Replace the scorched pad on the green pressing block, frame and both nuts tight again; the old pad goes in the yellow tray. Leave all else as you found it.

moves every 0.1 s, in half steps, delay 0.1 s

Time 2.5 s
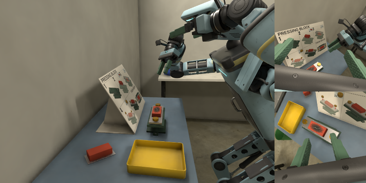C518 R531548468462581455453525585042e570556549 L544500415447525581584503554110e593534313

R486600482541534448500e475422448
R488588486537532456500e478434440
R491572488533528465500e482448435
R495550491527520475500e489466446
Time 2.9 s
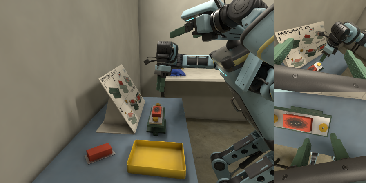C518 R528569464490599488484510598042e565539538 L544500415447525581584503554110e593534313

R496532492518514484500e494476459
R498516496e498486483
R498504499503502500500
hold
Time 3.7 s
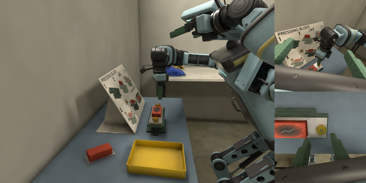C518 R528575462500600501494499600042e563533529 L544500415447525581584503554110e593534313

R492536504500542500500
R495532503499544502500
R496528502499544502500
R499524502500544500500
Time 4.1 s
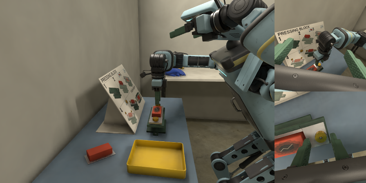C518 R526583463500600500529500596042e563537530 L544500415447525581584503554110e593534313

R500518500500544500500
R501514498500540500500
R500506500500524500500
hold
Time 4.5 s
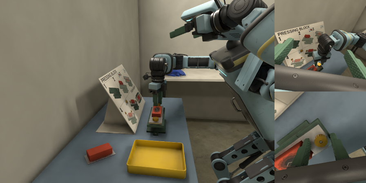C518 R526587463500600500556500583042e563540530 L544500415447525581584503554110e593534313

hold
hold
R500500500500456500470
R500500500500412500500
R499500502500398500500
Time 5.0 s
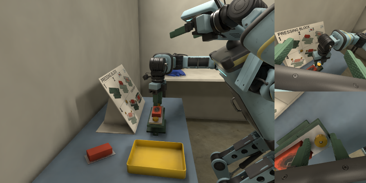C518 R526587463500600500546500589041e563540530 L544500415447525581584503554110e593534313

R499500502500398500500
R499500502500398500500
R499500502500398500500
R499500502501398498500
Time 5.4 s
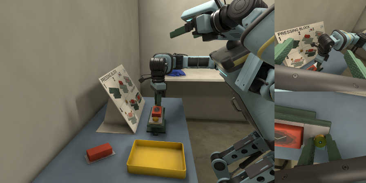C518 R526587463500600500479500598025e563540530 L544500415447525581584503554110e593534313

R498500503501396498500
R498500503500396500500
R498500503500398500500
R498500503501398498500
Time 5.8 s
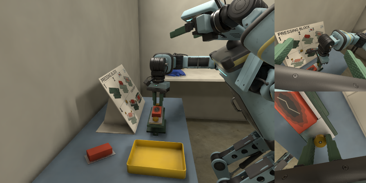C518 R526587463500600500411500545025e563540530 L544500415447525581584503554110e593534313

R496500505501398498500
R496500505501398498500
R496500505501398498500
R496500505501398498500
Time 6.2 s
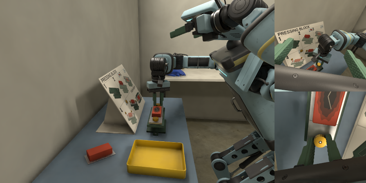C518 R526587463500600500405500469025e563540530 L544500415447525581584503554110e593534313

R495500503500398500500
R495500503500396500500
R495500503500396500500
R495500503500398500500
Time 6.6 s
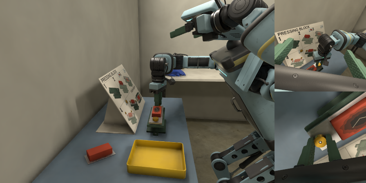C518 R527587463500600500455500411025e563540531 L544500415447525581584503554110e593534313

R493500502502400501500
R493500502502398501500
R493500502500398500500
R493500502500398500500
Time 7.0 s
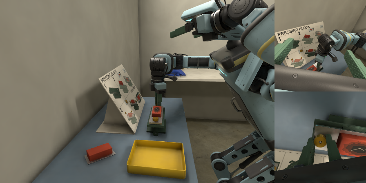C518 R527587463501600500532500405025e563540530 L544500415447525581584503554110e593534313

R494500501499404502500
R494500501499442502500
R494500501499480502500
hold
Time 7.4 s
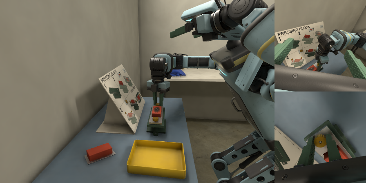C518 R526587464501600500582500443025e563540531 L544500415447525581584503554110e593534313

hold
R500500500500500500500
hold
hold
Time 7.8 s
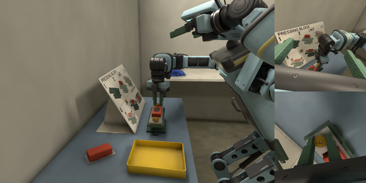C518 R526587464501600500584500445025e563540531 L544500415447525581584503554110e593534313

hold
R498500499500500500510
hold
R500500500
hold
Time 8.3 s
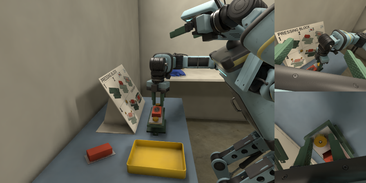C518 R526587463501600500584500445035e563539530 L544500415447525581584503554110e593534313

R500500500500504500500
R499500502500536500500
R497500500499576502500
R497500500499598502500
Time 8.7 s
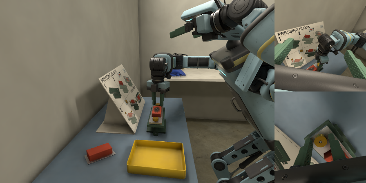C518 R526587464501600500581500441035e563540531 L544500415447525581584503554110e593534313

R500500500500606500500
R502500501500608500500
R500500500500608500500
R500500500500608500500
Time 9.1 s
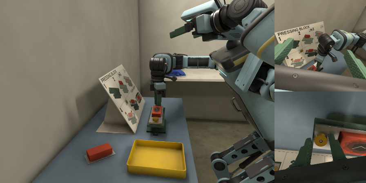C518 R526587464500600500519500402035e563540531 L544500415447525581584503554110e593534313

R500500500500610500500
R500500500500610500500
R500500500500608500500
R500500500500608500500
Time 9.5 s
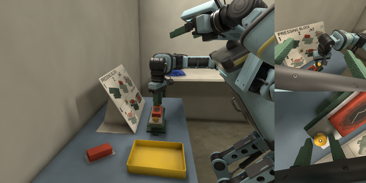C518 R526587464500600500432500427035e563540531 L544500415447525581584503554110e593534313

R500500500500608500500
R500500500502608501500
R500500500502608501500
R500500500500610500500
